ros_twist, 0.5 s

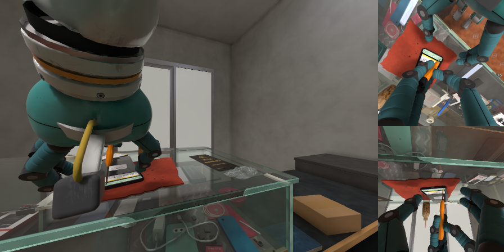R 412 6 47, 72 9 -69, -12 99 1, 75, tips 0 -46 146, 12 45 147, -12 45 146. L 450 25 96, 5 -9 -100, -57 82 -10, 0, tips 0 -8 136, 12 -22 155, -12 -15 156. Base. Head -22 0. Camera 191 -34 113, 92 -38 0, -38 -92 0

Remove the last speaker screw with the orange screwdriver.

right_twist: {linear: {x: 0.000, y: 0.000, z: 0.000}, angular: {x: 0.00, y: 0.00, z: 0.00}}
right_gripper: {position: 0.074}
right_thumb: {thumb_x: 0.000, thumb_y: 0.000, thumb_z: 0.000}
right_index: {index_x: 0.000, index_y: 0.000, index_z: 0.000}
right_middle: {middle_x: 0.000, middle_y: 0.000, middle_z: 0.000}
left_twist: {linear: {x: 0.000, y: 0.000, z: -0.004}, angular: {x: 0.00, y: 0.00, z: 0.00}}
left_gripper: {position: 0.000}
left_thumb: {thumb_x: 0.000, thumb_y: 0.000, thumb_z: 0.000}
left_index: {index_x: 0.000, index_y: 0.000, index_z: 0.000}
left_middle: {middle_x: 0.000, middle_y: 0.000, middle_z: 0.000}
cmd_vel: {linear: {x: 0.000, y: 0.000}, angular: {z: 0.000}}
head: {pan: 0.00, tilt: 0.00}
